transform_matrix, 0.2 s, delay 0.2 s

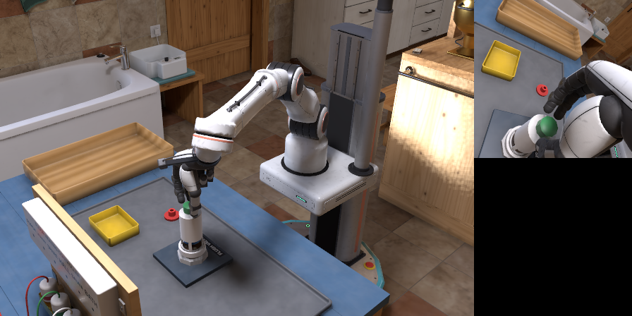R 661 145 199, 1 0 -100, -31 -95 0, 44, tips 21 34 177, 34 99 178, 9 99 178, -14 57 94, -31 56 84. Base. Camera 1261 1040 972, -55 -66 -51, -76 65 0
matrix: 0.951 -0.309 0.013 0.661 -0.309 -0.951 0.000 0.145 0.012 -0.004 -1.000 0.199; gripper: 0.044; thumb: 0.021 0.034 0.177; index: 0.034 0.099 0.178; middle: 0.009 0.099 0.178; ring: -0.014 0.057 0.094; little: -0.031 0.056 0.084
base: 0.000 0.000 0.000

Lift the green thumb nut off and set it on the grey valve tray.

matrix: 0.894 -0.448 0.008 0.661 -0.448 -0.894 -0.003 0.144 0.008 -0.001 -1.000 0.196; middle: 0.009 0.100 0.178; ring: -0.014 0.057 0.093; little: -0.030 0.056 0.084
